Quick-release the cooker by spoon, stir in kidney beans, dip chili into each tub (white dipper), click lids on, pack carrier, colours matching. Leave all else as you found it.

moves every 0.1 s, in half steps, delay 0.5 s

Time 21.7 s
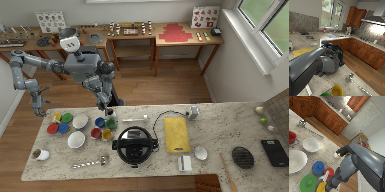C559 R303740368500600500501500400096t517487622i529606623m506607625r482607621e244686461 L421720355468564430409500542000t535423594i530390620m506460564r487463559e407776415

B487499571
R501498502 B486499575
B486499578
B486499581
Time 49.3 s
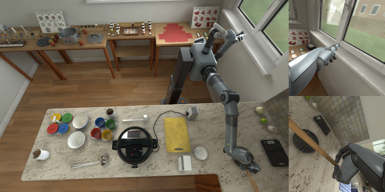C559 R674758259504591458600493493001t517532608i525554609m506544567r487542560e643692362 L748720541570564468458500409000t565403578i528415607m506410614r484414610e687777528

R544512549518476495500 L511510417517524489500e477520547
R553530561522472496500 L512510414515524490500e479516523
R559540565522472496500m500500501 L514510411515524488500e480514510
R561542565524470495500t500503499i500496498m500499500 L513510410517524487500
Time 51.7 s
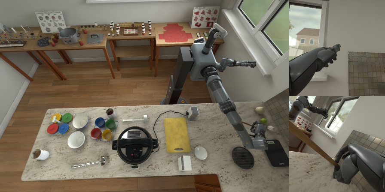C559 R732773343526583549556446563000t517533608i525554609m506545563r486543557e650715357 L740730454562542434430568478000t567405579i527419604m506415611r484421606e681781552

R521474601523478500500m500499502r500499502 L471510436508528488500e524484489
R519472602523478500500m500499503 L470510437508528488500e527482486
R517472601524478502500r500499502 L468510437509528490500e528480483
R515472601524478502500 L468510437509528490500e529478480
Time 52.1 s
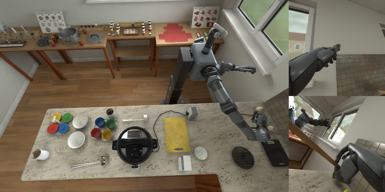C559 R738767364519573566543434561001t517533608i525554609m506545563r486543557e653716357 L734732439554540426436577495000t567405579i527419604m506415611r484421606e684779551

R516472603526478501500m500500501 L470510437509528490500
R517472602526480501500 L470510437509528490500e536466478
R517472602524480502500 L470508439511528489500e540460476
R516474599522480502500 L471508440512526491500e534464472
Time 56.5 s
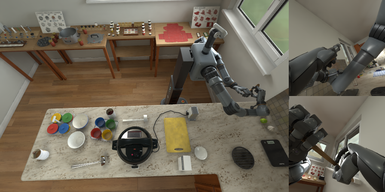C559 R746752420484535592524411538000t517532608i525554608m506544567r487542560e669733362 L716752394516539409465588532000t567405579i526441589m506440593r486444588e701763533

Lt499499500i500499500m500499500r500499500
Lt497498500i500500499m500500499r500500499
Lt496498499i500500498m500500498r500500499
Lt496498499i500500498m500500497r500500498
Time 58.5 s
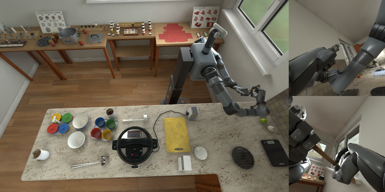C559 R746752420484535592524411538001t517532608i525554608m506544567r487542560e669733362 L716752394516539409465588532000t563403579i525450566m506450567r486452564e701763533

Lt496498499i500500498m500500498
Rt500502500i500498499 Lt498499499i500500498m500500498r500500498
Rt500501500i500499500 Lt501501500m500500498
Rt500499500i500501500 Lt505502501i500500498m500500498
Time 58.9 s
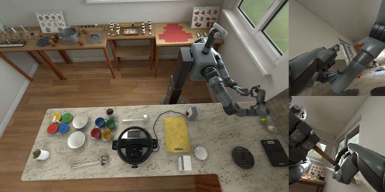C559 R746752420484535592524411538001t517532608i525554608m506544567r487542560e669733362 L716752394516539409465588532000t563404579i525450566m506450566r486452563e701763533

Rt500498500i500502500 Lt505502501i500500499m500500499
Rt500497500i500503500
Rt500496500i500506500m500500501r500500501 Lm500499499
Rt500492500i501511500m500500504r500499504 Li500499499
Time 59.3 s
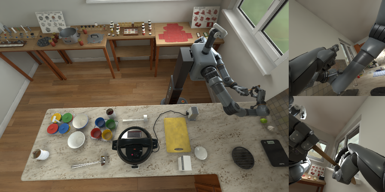C559 R746752420484535592524411538001t517532608i525554608m506544567r487542560e669733362 L716752394516539409465588532000t561402578i525451564m506451564r486453561e701763533

Rt500492500i501512501m500500505r500499505
Rt500496500m500500505r500499505 Li500499497m500499497r500499497
Ri500504500m500500504
R502496489 Lm500499497
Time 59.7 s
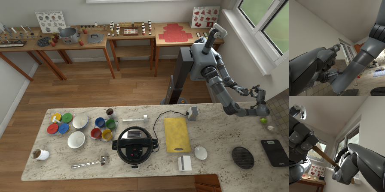C559 R746752420484535592524411538004t517530608i525556609m506544567r487542560e669733362 L716752394516539409465588532000t567405579i525451563m506452563r486453561e701763533

R509480452 Li500499497m500499497r500499497
R515466428 Lm500499497
R522460451496500501500 Li500499497m500499497r500499497
R527460498493498503500t500499500i500501500 L502494512497498499500i500499497m500499497r500499497
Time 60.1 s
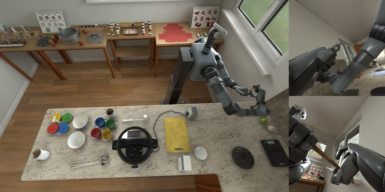C559 R746752420484535592524411538017t517522608i526569609m506544573r487540565e669733362 L716752394516539409465588532000t567405579i525452562m506452562r486453560e701763533

R532456550488498502500 L511470547490488497500m500499497r500499497
R535454587486498503500t500499500i500501500 L522448580486478497500i500499497m500499497r500499497
R536452602484500504500i500501500 L525438593481474496500m500499497r500499497e483518558
R534454601486500503500t500499500i500501500 L524438591481472496500m500499497e483514556
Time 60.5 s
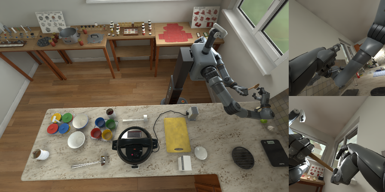C559 R749747410484536592524411539017t517523608i526570609m506544575r487540566e670732362 L716752394516539409465588531000t567405579i525452560m506453560r486454558e701763533

R532456597486500503500 L524440587481472496500i500499497m500499497r500499497e481514550
R530456596487502505500t500499500i500501500 L523442583481474496500m500499497e479514546
R526454597489504504500 L524440585481474496500m500499497r500499497e479514540
R520452599490504502500 L525438589481472496500e479512536
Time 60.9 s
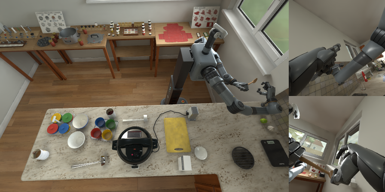C559 R756738421482543588525415547019t517522608i526571609m506544575r487540566e675729364 L719744405527532409463590521000t568405579i525453558m506454558r486455556e699766539

R515452601490506502500 L525438589481472494500r500499497e480510533
R510452601491508504500t500499500 L523438588481474494500e483508528
R508452600493510503500 L522440586481474496500r500499497e483508523
R503450599494510502500 L524440585480474497500e484508519
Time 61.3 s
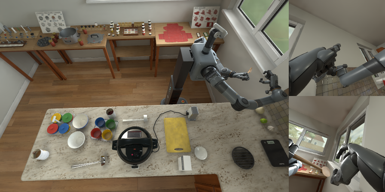C559 R763728442480551583528421555020t517521608i526572609m506544575r487540566e683726368 L725731424545519413463593501000t568405579i525454557m506455555r486456554e695769551

R500450601494510502500 L524440585478474498500r500499497e484506515
R498452601494512502500 L523440588478474498500i500498499e487506511
R498452603494512502500 L521440588477474496500e488506509
R498456603495512504500 L519442589475476497500r500499498e491506505
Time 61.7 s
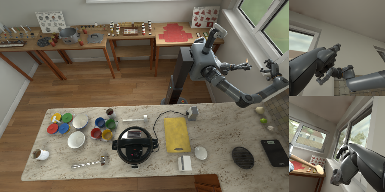C559 R766719463482557580532426560021t517521608i526572609m506544575r487540566e691722373 L731718444562506422467592481000t568405579i525454557m506456554r486457552e691771558

R499458605495510504500 L519442589475476497500r500499498e494504502
R501464604497510503500 L519442589473476497500r500499498e497504497
R504466606498510505500 L519442589471478498500r500498498e499504492
R504472606498510505500 L516444588471480498500e502502489
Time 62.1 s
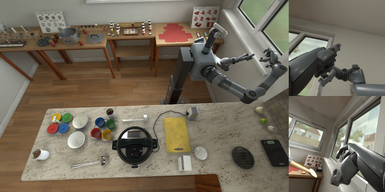C559 R766708484486560579538430560021t517520608i526572609m506544575r487540566e698716379 L737704463575494435474588461000t568405579i525454557m506456554r486458549e688772562

R504474607500510504500 L514446589473480497500e507500489
R505478609500510506500 L514446593473482497500e508498493
R507482609501510508500 L515448595476484498500e507496497
R508486610501510508500 L515450595478486498500e505494502
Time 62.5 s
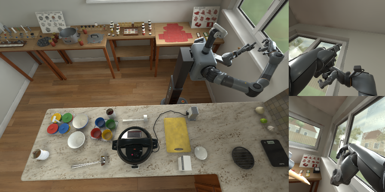C559 R767700506490562577544433560021t517520608i526572609m506544575r487540566e706709389 L741691483585481451484579441000t568405579i525454557m506456554r486458548e686773563

R508488610501510508500 L513454596479490495500e504492509
R508486610503508507500 L512456598481492494500e500494517
R508486612503508507500 L510458601485496495500e496494523
R507490598500508506500 L509460603487498494500e491494527
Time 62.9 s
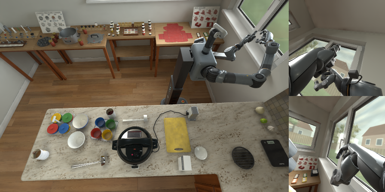C559 R768694529491563577551436557021t517520608i526572609m506544575r487540566e713701405 L745679503590472467493566425000t568405579i525454557m506456554r486458547e687774561

R504496556 L508464606487500494500e486496531
R500498517 L508466606489504493500e483496534
R500500496502502499500 L509468602491506493500e481496535
L508468600491504493500e482494532
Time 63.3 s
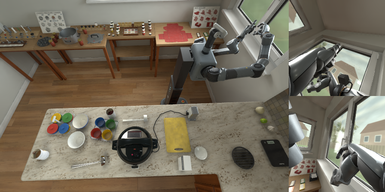C559 R770691552492561579558439554021t517520608i526572609m506544575r487540566e716695425 L748669525591465478500554416000t568405579i525454557m506456554r486458547e688772563

L510468605491504493500e485492527
L509468610491506493500e488490526
L508470610490506491500e493488526
L507470609490506491500e495484527
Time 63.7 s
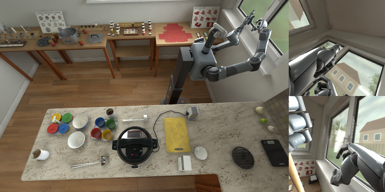C559 R771690563493561579561440552021t517520608i526572609m506544575r487540566e716693438 L750662548589460479501547412000t568405579i525454557m506456554r486458547e685771570

L508468606491504493500e499480526
L507466604491504493500e503476525
L507468604491506493500e503474525
L506468607491506493500e504470526
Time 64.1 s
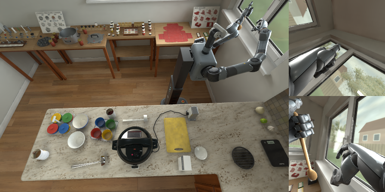C559 R771690562493561579561440551021t517520608i526572609m506544575r487540566e716693438 L752655571586453478499541409000t568405579i525454557m506456554r486458547e682769577

L507468609491506493500e506466528
L506472596493504494500e507468523
R500498500 L503484552496502495500e504482511
hold
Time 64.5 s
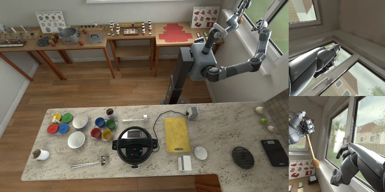C559 R771690562493561579561440551021t517520608i526572609m506544575r487540566e716694438 L754648594582447477497535406000t568405579i525454557m506456554r486458547e681765583

hold
L500498494
hold
hold
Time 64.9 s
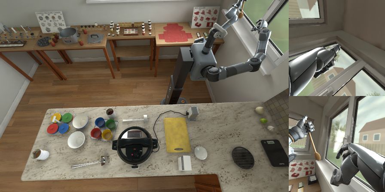C559 R771690563493561579561440551021t517520608i526572609m506544575r487540566e716694438 L755641615578442477494530405000t568405579i525454557m506456554r486458547e682758589

hold
L501500497
L501500497
hold
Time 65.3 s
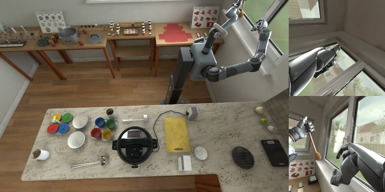C559 R771690562493561579561440551021t517520608i526572609m506544575r487540566e716694438 L755641615578441477495530405000t568405579i525454557m506456554r486458547e682757589

hold
hold
B497500500
B491500498
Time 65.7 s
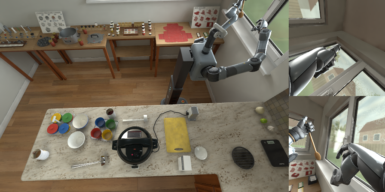C559 R771690563493561579561440552021t517520608i526572609m506544575r487540566e716694438 L756641615578441477495530405000t568405579i525454557m506456554r486458547e682757589

B483500497
L490496497500500500500 B475500495
B467500493
B460500491
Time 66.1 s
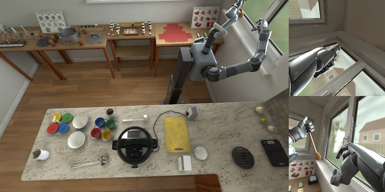C559 R771690563493561579561440552021t517520608i526572609m506544575r487540566e716694438 L756641615578441477495530405000t568405579i525454557m506456554r486458547e682757589

Li500499499r500499499 B453501490
B447501489
B442501489
B438501490
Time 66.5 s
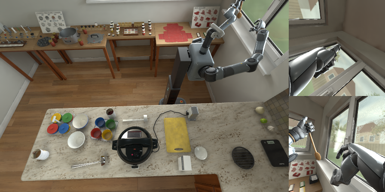C559 R765690561494561579562440551021t517520608i526572609m506544575r487540566e709694438 L750642614578442477494530405000t568405579i525454557m506456554r486458547e676757588

B434501488
B431501488
B429501487
B428501487
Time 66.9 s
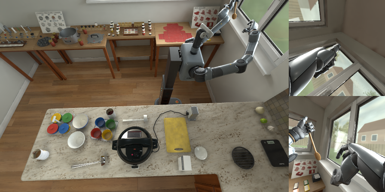C559 R746690557497561579563440549021t517520608i526572609m506544575r487540566e688694435 L732642610577442474491530405000t568405579i525454557m506456553r486458547e660757587

B428501486
B429501487
B432501487
B435501488
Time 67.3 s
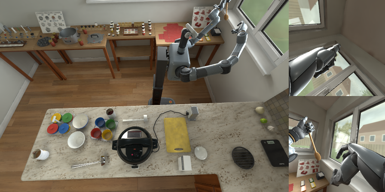C559 R719690553499561579565440547021t517520608i526572609m506544575r487540566e658694433 L707642606576442471487530405000t568405579i525454557m506456553r486458547e635757586

B438501489
B442500490
B448500491
B454500491
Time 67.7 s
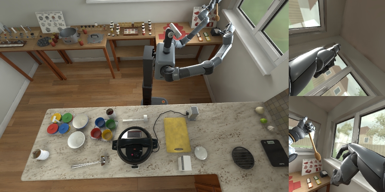C559 R690690549503561579567440544021t517520608i526572609m506544575r487540566e625694432 L681641603575442468483530406000t568405579i525454557m506456553r486458547e608757585

B460500491
B468500493
B476500495
B484500496
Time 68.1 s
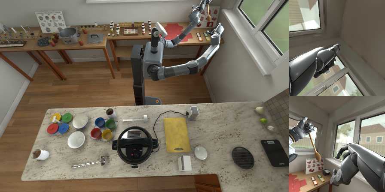C559 R666690547505561579568440542021t517520608i526572609m506544575r487540566e596694432 L658641601574442466480530407000t568405579i525454557m506456553r486458547e585757586

B491500498
B498500500
B500500504
R504502499 B501500509
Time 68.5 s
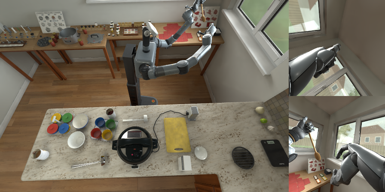C559 R651690546507561579569440540021t517520608i526572609m506544575r487540566e577694433 L645641601573442464478530407000t568405579i525454557m506456553r486458547e570757587

B500500514
B500500519
B500500523
R497500503 L495498504 B501500526
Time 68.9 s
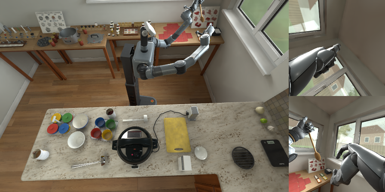C559 R649690546508561579569440540021t517520608i526572609m506544575r487540566e572693433 L642641601573442464478530407000t568405579i525454557m506456553r486458547e566757587

B501500530
B501500533
R500500500 B501500537
B501500541
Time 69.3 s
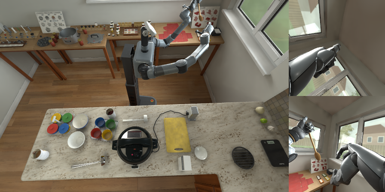C559 R647690553504561579567440543021t517520608i526572609m506544575r487540566e574694436 L638641607574442467482530406000t568405579i525454557m506456553r486458547e563757590

R496498501 L496500501 B501500546
L496500501 B501500549
B501500552
B501500555
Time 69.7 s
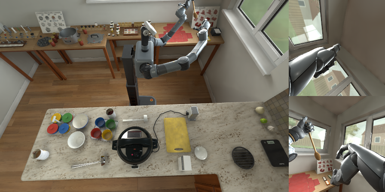C559 R641690567497561579563440549021t517520608i526572609m506544575r487540566e580694444 L628641620577442474491530405000t568405579i525454557m506456553r486458547e554757596

B501500559
R498498501 B501500562
L496498501 B501500566
B501500569
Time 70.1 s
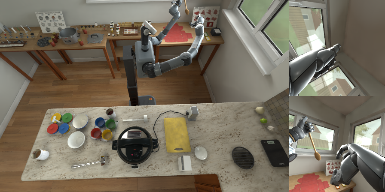C559 R630690588486561578556440557021t517520608i526572609m506544575r487540566e586694456 L609641638580442485504530405000t568405579i525454557m506456553r486458547e541757604

B502500571
R497500499 L497500499 B502500573
B502500576
B501500578
